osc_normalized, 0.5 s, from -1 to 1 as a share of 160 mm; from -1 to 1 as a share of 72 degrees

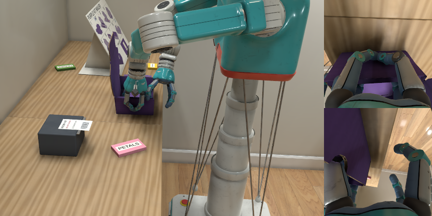R 319 101 834, 9 53 -84, -80 55 26, 81, tips 0 -50 123, 45 0 124, 0 44 124, -72 0 119. L 411 151 828, 7 -3 -100, 65 76 2, 11, tips 0 5 120, 6 0 120, 0 -20 118, -20 0 118. Base. Camera 282 1343 1433, 2 -89 -45, -100 -5 6

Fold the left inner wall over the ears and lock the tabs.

[0.002, 0.003, -0.069, 0.000, 0.000, 0.000, -0.47, 0.000, -0.016, 0.001, 0.027, 0.000, -0.004, 0.000, 0.028, 0.002, -0.027, 0.000, 0.003, 0.000, 0.000, 0.000, 0.000, 0.000, 0.000, 1.00, 0.000, 0.000, 0.000, 0.000, 0.000, 0.000, 0.000, 0.000, 0.000, 0.000, 0.000, 0.000, 0.000, 0.000, 0.000]
